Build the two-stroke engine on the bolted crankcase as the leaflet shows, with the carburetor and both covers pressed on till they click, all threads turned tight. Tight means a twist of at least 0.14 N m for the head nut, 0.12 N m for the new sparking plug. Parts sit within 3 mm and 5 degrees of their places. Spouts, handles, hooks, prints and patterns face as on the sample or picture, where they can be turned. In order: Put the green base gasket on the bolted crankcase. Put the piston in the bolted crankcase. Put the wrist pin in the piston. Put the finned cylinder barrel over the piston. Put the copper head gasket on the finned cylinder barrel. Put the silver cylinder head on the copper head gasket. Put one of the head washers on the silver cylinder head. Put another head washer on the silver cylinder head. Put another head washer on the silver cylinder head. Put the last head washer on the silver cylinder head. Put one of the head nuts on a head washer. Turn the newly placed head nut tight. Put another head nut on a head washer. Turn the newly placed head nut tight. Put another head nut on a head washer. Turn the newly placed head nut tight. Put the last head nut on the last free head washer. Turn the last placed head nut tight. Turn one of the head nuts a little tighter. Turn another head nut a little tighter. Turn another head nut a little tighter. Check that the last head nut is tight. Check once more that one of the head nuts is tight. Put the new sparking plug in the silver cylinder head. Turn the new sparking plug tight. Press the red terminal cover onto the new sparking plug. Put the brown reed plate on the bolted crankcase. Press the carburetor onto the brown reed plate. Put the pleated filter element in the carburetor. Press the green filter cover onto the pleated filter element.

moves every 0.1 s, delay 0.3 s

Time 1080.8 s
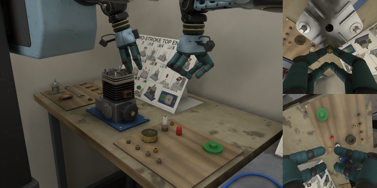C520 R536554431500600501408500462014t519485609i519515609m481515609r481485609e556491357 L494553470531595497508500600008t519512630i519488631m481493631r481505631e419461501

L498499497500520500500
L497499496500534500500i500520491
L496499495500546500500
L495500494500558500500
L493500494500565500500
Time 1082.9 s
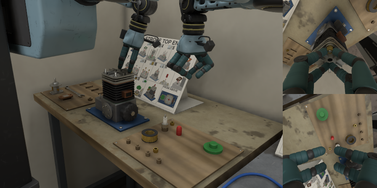C520 R536554431500600501408500462014t519485609i519515609m481515609r481485609e556491357 L486553471470595506482500402007t519512630i519488631m481494630r481504630e435478496

L506499503500571500500
L506499501500570500500
L506499500500566500500
L505499498500560500500
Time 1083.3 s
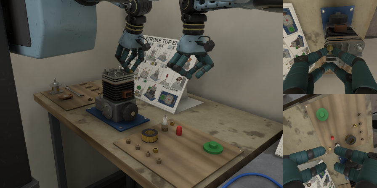C520 R536553431500600501408500462014t519485609i519515609m481515609r481485609e556491357 L488553474484595527414500449007t519512630i519488631m481494630r481504630e435475496

L504499498500549500500
L502499498500538500500
L501499498500523500500
hold
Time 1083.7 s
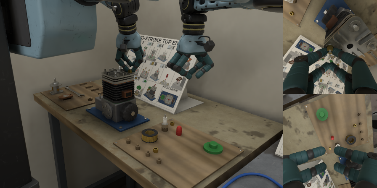C520 R536554431500600501408500462014t519485609i519515609m481515609r481485609e556491357 L491553474508595530403500525007t519512630i519488631m481494630r481504630e429472499

hold
hold
hold
Lt500494497i500511495m500510495r500490495
